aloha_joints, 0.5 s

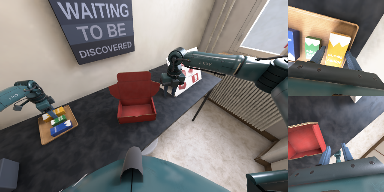R joints 96 38 -96 89 -86 87 -131, 513 -186 160, 1 -1 -100, 3 -100 1, 35. L joints 74 50 -84 39 -91 78 -63, 538 529 26, -1 -1 -100, 78 62 -1, 66. Torso joints 322. Base. Camera 112 -7 516, 74 -6 -67, -9 -100 0
[1.285, 0.876, -1.470, 0.689, -1.590, 1.362, -1.092, 0.60, 1.667, 0.659, -1.678, 1.550, -1.506, 1.527, -2.288, 0.32, 0.322, 0.000, 0.000, 0.000]

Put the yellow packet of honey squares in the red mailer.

[1.277, 0.875, -1.470, 0.688, -1.590, 1.348, -1.092, 0.37, 1.667, 0.657, -1.678, 1.548, -1.506, 1.527, -2.288, 0.32, 0.322, 0.000, 0.000, 0.000]
